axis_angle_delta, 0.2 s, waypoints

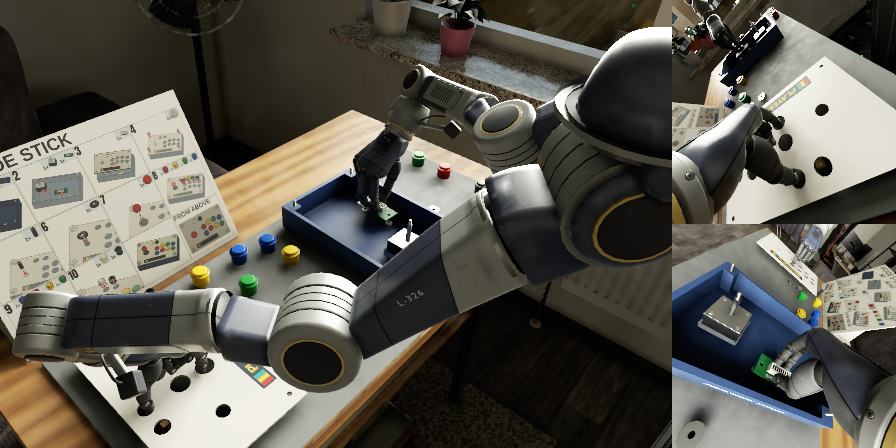R 518 -96 55, 1 4 -100, 8 100 4, 8, tips 15 33 124, 25 56 126, 5 57 125, -10 43 56, -22 42 51. L 457 423 31, 0 0 -100, -2 100 0, 49, tips 15 -2 125, 15 -90 126, 6 -43 74, -10 -40 66, -22 -39 60. Base. Camera -35 630 715, 53 -58 -62, -73 -68 2

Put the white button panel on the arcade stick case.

right position: 0.0 0.0 0.0; gripper: 0.0; thumb: 0.4 2.9 -1.2; index: -0.4 -1.5 -0.6; middle: 0.0 -1.3 -0.6; ring: 0.0 0.0 0.0; little: 0.1 -0.1 0.1
left position: -0.1 -0.1 -0.2; rotation: -0.70 0.70 0.13 0.1; gripper: 4.6; thumb: 0.0 0.1 0.0; index: 0.0 -0.1 0.0; middle: 0.0 0.0 0.1; ring: 0.0 0.0 0.0; little: 0.0 0.0 0.0
base: 0.0 0.0 0.0
